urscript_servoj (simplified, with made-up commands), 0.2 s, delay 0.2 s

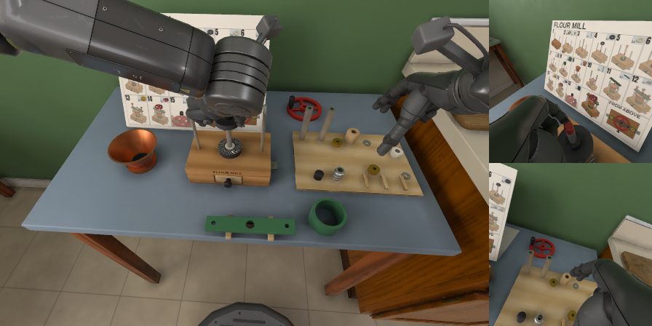R joints 132 65 -109 128 -105 71 -94, 458 -225 1002, 7 25 -97, 97 -26 0, 96, tips 15 -12 123, 24 106 124, 6 107 125, -10 40 66, -22 39 59. L joints 130 18 -115 113 -104 88 -20, 508 69 970, 37 -21 -91, -50 -86 0, 35, tips 14 -12 124, 14 -78 125, 7 -45 63, -10 -43 56, -22 -42 51. Torso joints 213. Base. Head 4 45. Camera 134 4 1291, 61 5 -79, 6 -100 -1
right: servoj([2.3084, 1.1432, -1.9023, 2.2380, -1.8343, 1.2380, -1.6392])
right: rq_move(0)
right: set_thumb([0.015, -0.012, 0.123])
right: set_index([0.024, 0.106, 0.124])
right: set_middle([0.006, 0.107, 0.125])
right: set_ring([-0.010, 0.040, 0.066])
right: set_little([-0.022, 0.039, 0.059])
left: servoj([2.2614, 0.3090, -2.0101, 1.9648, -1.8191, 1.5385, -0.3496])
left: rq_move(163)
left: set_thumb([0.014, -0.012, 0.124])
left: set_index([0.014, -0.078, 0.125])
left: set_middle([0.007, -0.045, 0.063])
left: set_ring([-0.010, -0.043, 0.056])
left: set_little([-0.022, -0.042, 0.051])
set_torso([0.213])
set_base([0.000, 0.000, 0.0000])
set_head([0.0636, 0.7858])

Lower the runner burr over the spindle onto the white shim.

right: servoj([2.3087, 1.1435, -1.9023, 2.2388, -1.8343, 1.2382, -1.6389])
right: set_index([0.024, 0.106, 0.125])
right: set_middle([0.007, 0.106, 0.125])
right: set_little([-0.021, 0.039, 0.059])
left: servoj([2.1669, 0.2817, -2.0702, 1.9819, -1.9202, 1.5116, -0.2544])
left: rq_move(204)
left: set_thumb([0.017, -0.035, 0.120])
left: set_index([0.017, -0.055, 0.120])
left: set_little([-0.021, -0.041, 0.052])
set_base([0.000, 0.000, -0.0002])
